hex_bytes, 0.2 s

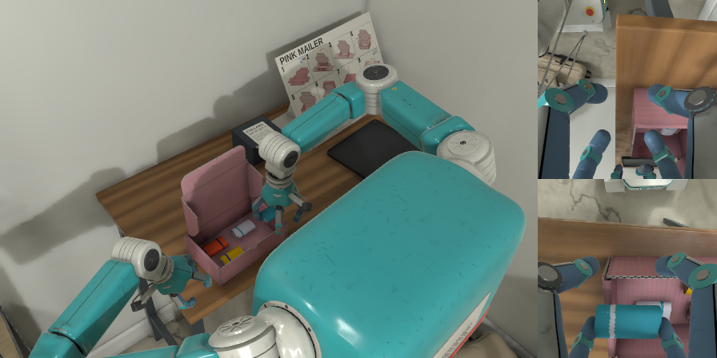R 20 939 828, 1 100 -1, -100 1 5, 73, tips 0 -40 123, 39 0 123, 0 46 123, -45 0 123. L -172 948 641, 35 88 31, -94 34 11, 50, tips 0 32 123, 32 0 123, 0 -31 123, -32 0 123. Base. Camera 1841, 0 70 72, 100 1 0

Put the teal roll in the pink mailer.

8F693A8BE8008008008AE8008008008008008008007E47F380D8008008008008008008008009AD800800800800800800800800800800800800800800800
